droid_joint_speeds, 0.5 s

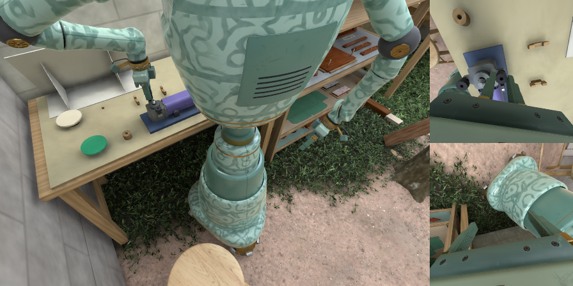R joints -32 40 -36 60 -53 27 -117, -23 -343 644, 11 44 -89, -53 78 32, 110. L joints 45 64 -91 124 68 -80 -10, 259 274 877, 0 0 -100, 98 -22 0, 24. Torso joints 454. Base. Camera -481 254 1408, 60 -21 -77, -34 -94 -1

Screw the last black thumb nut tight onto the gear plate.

[0.00, 0.00, 0.00, 0.00, 0.00, 0.00, 0.00, 0.00, 0.14, 0.01, -0.17, 0.00, 0.00, 0.08, -2.15, 0.82, 0.000, 0.000, 0.000, 0.000]
